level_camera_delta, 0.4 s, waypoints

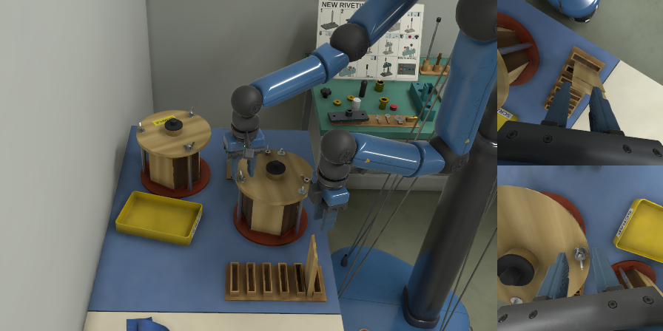R 33 951 1101, 0 100 0, -96 0 -30, 36. L 225 933 916, 0 100 0, 34 0 -94, 30. Base. Camera 1149, 3 64 76, 100 -5 0

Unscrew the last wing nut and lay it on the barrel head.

R500510499500499500500 L500500500 B500500500
